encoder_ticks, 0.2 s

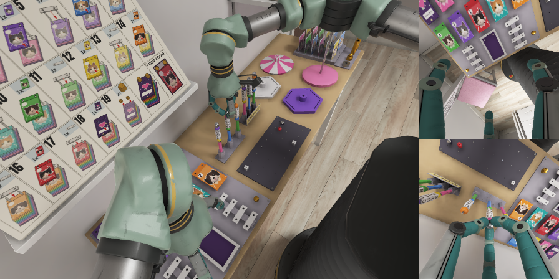R joints 99 16 -102 69 -110 101 114, 597 -88 188, 0 0 -100, 6 100 0, 7, tips 0 -10 146, 11 5 146, -10 7 146. L joints 109 55 -96 118 -114 114 -66, 420 270 257, 0 0 -100, 0 -100 0, 142, tips 0 82 147, 71 -41 147, -71 -41 147. Torso joints 343. Camera 282 303 699, 45 -42 -79, -79 -59 -14
3174,2228,884,2831,801,3197,3343,7,0,-10,146,11,5,146,-10,7,146,3283,2679,958,3390,748,3350,1303,142,0,82,147,71,-41,147,-71,-41,147,343

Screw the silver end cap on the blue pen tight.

3168,2230,895,2833,788,3207,3489,0,0,2,139,-5,-3,136,7,-4,135,3283,2680,958,3390,748,3350,1303,142,0,82,147,71,-41,147,-71,-41,147,343
